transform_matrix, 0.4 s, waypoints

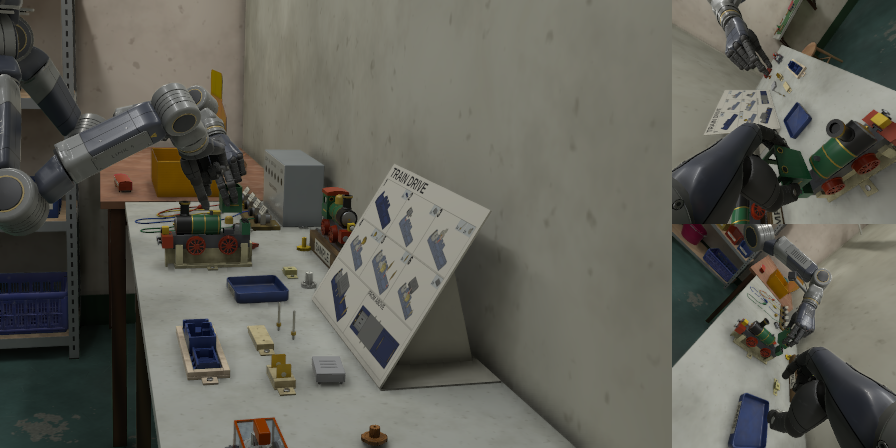R 469 -217 203, 30 14 -94, 21 96 20, 32, tips 14 14 124, 15 79 125, 6 43 74, -10 40 66, -21 39 60. L 549 20 153, 31 -9 -95, 1 100 -9, 43, tips 16 -18 124, 24 -76 125, 6 -76 125, -10 -42 56, -22 -41 51. Base. Camera 256 -1803 517, 28 94 -22, 96 -27 5
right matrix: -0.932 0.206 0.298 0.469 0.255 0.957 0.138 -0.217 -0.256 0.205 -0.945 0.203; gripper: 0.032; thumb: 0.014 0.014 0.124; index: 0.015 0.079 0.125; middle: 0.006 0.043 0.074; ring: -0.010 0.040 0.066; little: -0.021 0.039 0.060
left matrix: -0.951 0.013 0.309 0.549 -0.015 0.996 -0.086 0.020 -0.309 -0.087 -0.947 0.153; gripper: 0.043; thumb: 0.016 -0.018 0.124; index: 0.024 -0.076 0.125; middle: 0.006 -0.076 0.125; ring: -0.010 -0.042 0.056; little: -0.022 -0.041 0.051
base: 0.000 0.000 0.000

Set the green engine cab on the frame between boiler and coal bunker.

right matrix: -0.932 0.206 0.298 0.469 0.255 0.957 0.137 -0.217 -0.257 0.204 -0.945 0.203; thumb: 0.014 0.015 0.124
left matrix: -0.948 0.013 0.318 0.549 -0.010 0.997 -0.071 0.022 -0.318 -0.070 -0.945 0.147; gripper: 0.028; thumb: 0.019 -0.053 0.113; index: 0.022 -0.059 0.121; middle: 0.005 -0.060 0.120; ring: -0.010 -0.043 0.056; little: -0.021 -0.041 0.052
